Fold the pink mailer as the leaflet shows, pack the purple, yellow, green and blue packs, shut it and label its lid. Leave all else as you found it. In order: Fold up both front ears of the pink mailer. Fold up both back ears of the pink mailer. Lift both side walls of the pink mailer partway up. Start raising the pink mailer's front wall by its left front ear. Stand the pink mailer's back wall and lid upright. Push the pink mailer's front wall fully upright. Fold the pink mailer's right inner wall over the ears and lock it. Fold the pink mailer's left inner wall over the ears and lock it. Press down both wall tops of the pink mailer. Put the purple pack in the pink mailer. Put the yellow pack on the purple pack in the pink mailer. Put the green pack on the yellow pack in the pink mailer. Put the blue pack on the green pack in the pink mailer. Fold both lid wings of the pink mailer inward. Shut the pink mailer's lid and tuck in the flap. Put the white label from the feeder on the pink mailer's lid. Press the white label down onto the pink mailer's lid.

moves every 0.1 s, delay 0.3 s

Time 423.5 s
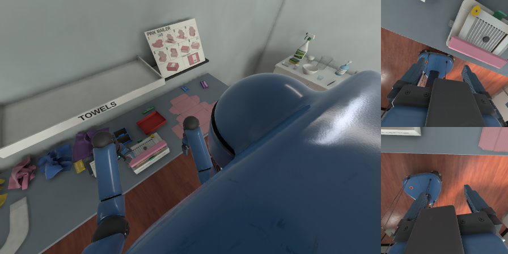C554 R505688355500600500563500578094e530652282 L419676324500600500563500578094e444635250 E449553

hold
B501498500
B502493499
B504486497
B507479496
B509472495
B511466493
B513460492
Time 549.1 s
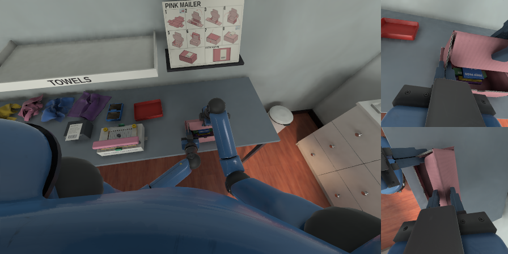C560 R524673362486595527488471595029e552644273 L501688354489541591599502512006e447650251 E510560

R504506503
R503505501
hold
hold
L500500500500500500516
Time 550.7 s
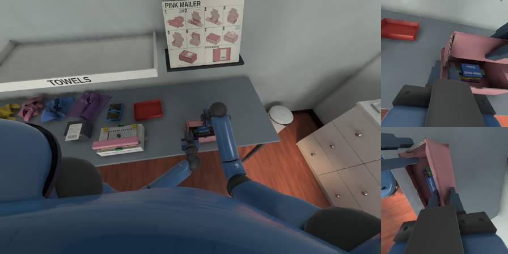C561 R525676365485593535490464593028e553645270 L501686351489541591599502512022e446650250 E510560

R502514491516501502500 L461492487
R502515490519501503500 L465495491
R502515491519501503500 L475496494
R502516492519501503500 L488498498
R502516493517500503503 L497500500
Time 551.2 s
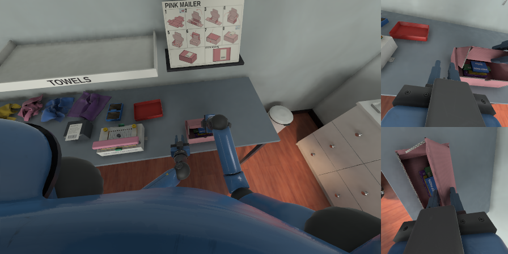C560 R526680362483583553491446583028e556648258 L487680341489541591599502511022e432646240 E510560

R502514494511500503500 L500500501
R502510496503501501500
R503506497490502499500
R503502498480502498520
R503500498477501498500
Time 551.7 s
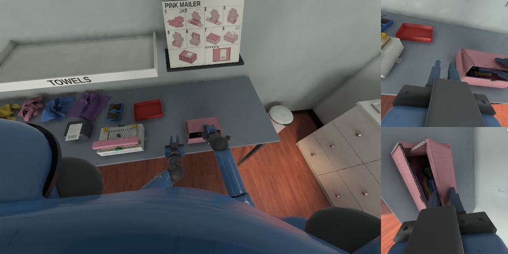C560 R526687359479565573494424565028e561651239 L482680339489541591599502512022e429644235 E510560

R502499498476500498500
R502500495476500497500
R502501494476499497526
R502502493476498497500
R502502492477498497519
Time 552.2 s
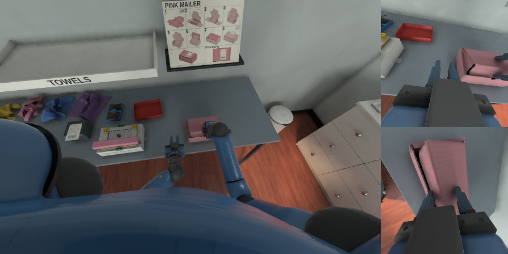C561 R527688357484588545492453588052e557650252 L482680339489541591599502512022e429644235 E510560

R502505492479498497500
R501509492483498498500
R501513494489499499500
R501514496494500499500
R501510497497500499500
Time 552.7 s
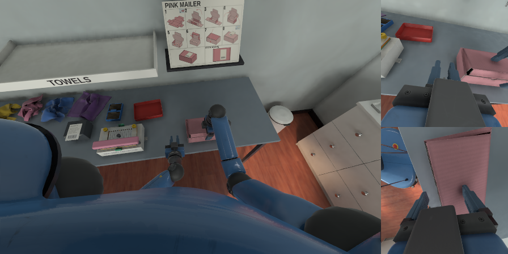C561 R528689353489599505486493599086e553644272 L482680339489541591599502512022e429644234 E510560

R500505498
R500503499
hold
hold
R500498499 L491498503498497498508
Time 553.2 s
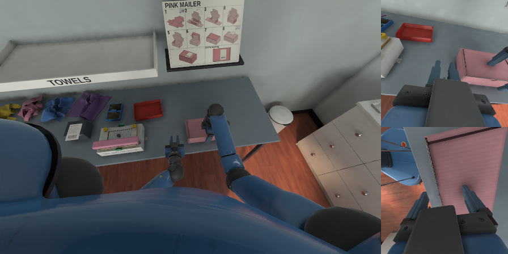C560 R529693352490599498486501599086e552642276 L482680339489541591599502512022e429644235 E510560

R500493499 L480496506495492495500
R500486500 L466494509492486490500
R500483500 L453493512489481486500
R500487500 L445493512488479485500
R500493500 L442493511488478484500
L441494509489479483500
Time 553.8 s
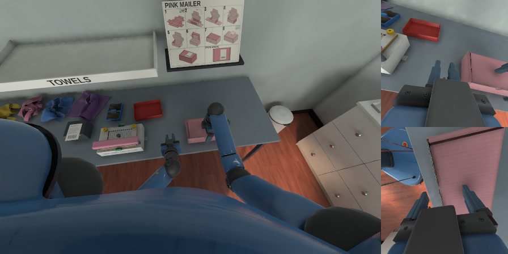C561 R529690351490599497486502599086e552642276 L473678342482548586597495524026e432644230 E510560

L440496508490480484500
L440497506492481485500
L440498504493482485500
R500500500 L440500502495483485500
L440501501496484486500
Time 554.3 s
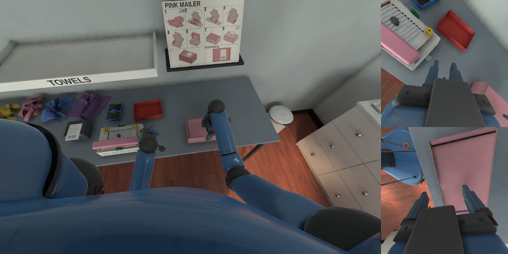C561 R528687351490599497486502599086e552642276 L441675347471572563575476562030e453647232 E510560

L440502500498485487500
L440503499499486487500
L441504497501487487500
L441504495503488489500
L441505494505490490500
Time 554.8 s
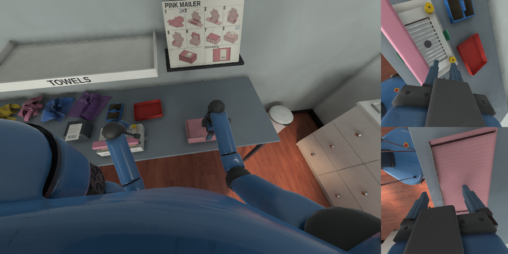C561 R529687351490599497486502599086e552642276 L408675348477584549544464582030e456650252 E510560

L441506493506491490500
L442507492508491491500
L442507491510492492500
L443507489512493493500
L443507488514493494500
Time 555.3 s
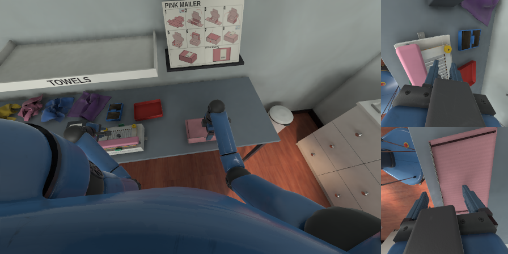C561 R529687351490599497486502599086e552642276 L375678346486585551517451586030e442649266 E510560

L443508487516494495500
L445507487517495496500
L453506488515495497500
L464505490513496498500
L479503494508498499500
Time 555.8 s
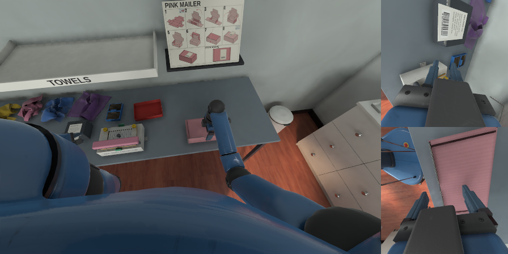C561 R529687351490599497486502599086e552642276 L343682339490571569498430572030e423644269 E510560

L490501497504499500500
hold
hold
hold
hold
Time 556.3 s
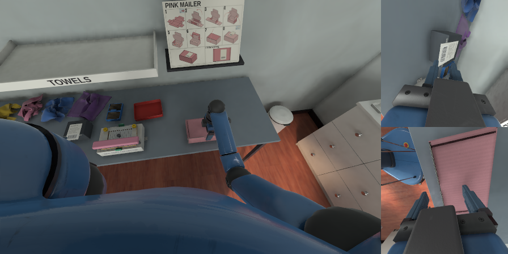C561 R529687351490599497486502599086e552642276 L326684334488556582491417556030e409638268 E510560

L499508507
L498516514
L497519519
L497518521
L498512518
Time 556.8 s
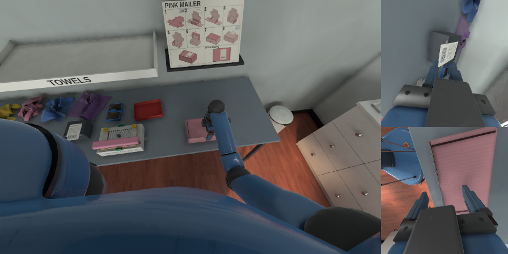C561 R529687351490599497486502599086e552642276 L325686336488556582491417555030e408637268 E510560

L498504513
L499495507
L500490502500499500470
L500492500
hold
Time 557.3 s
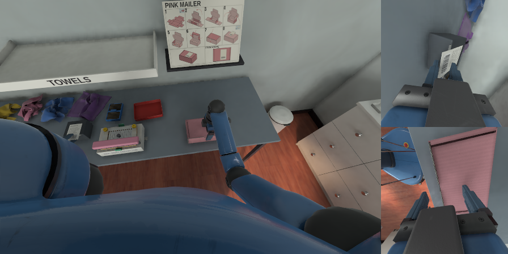C561 R529687351490599497486502599086e552642276 L324693345488556582492417555030e402632273 E510560

hold
hold
hold
hold
L500497498
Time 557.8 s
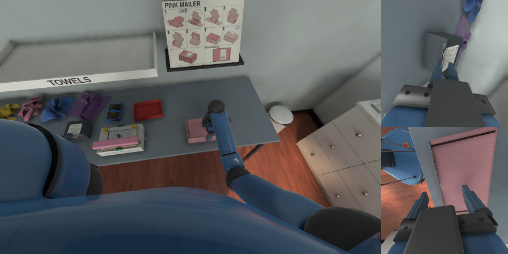C561 R529687351490599497486502599086e552642276 L324690346487556582491417555008e403633274 E510560

L501494494
L502490489
L502484486
L502478486
L502473486
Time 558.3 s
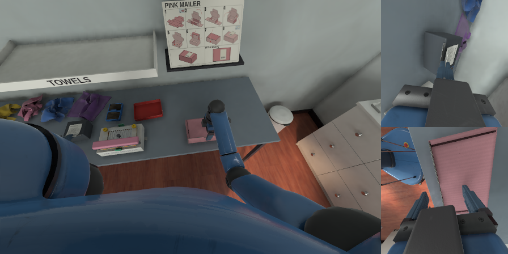C561 R529687351490599497486502599086e552642276 L324689345487556582491417555000e404634273 E510560

L502471489
L501472493
L501481497
L500491499
hold
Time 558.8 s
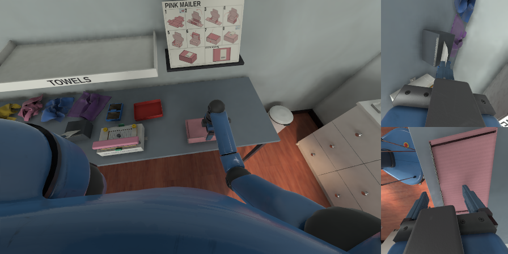C561 R529687351490599497486502599086e552642276 L325677338487556582491417555000e409638269 E510560

hold
hold
R502497507501504500460 L500492500
R503494516503510500460 L500484500
R505492525506515500460 L501477500
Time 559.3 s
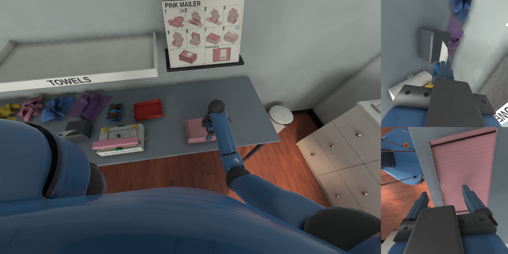C561 R529687351490599497486502599086e552642276 L325672337487556582491417555000e410638268 E510560

R507490530507518500500 L501475500
R506491526506516500500 L500479500
R504493519505512500460 L500486500
R502496510503507500460 L500494500
R500499502501502500460 L500498500
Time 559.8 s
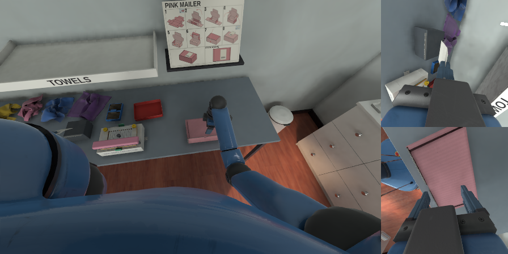C561 R531684361490599506507495600071e552640281 L325663337487556582491417555000e410638268 E510560

R500500500500500500460
R500500500500500500460
R500500500500500500467
hold
hold
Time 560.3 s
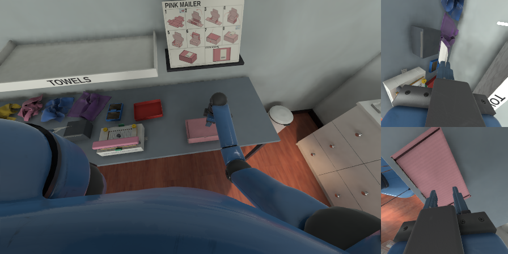C561 R532682367491599512518490598033e552639283 L325659337487556582491417555000e409638268 E510560

hold
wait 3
R501500499
hold
hold
hold
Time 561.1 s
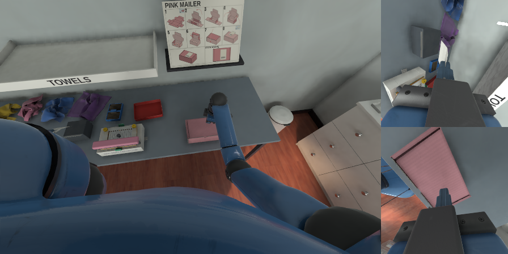C561 R532682367491599512518490598000e552639283 L325659337487556582491417555000e409638268 E510560

B500497502
B502488508
B505476518
L503497499 B508463527
B510452535
B511445540
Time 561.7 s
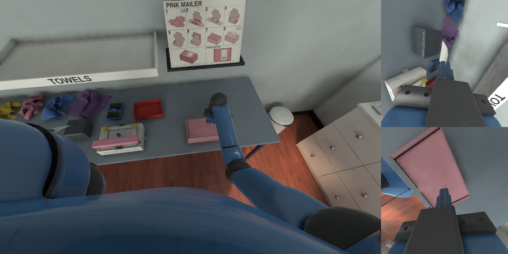C561 R533682366492599511518490598000e553639282 L326660337487556582491417555000e410638269 E510560

B512441543
B513441544
B513443543
B512448540
B510455534
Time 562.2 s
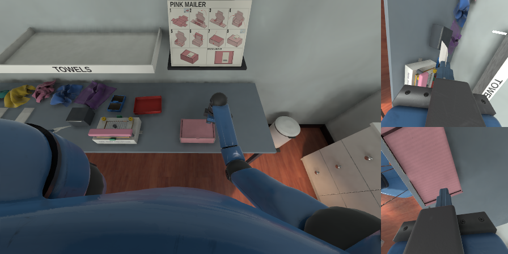C560 R532682367491599512518490598000e549639282 L325659337487556582491417555000e406638270 E510560

B508465527
B505476518
B502489509
hold
hold
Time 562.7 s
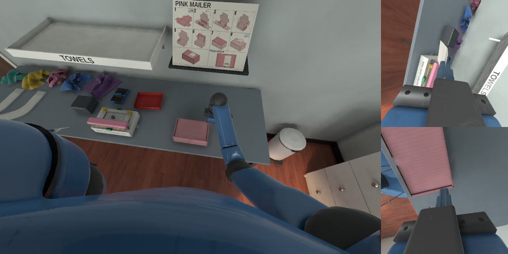C561 R531682367491599511518490598000e549639282 L324658337487556582491417555000e406638269 E510560

hold
hold
hold
hold
hold
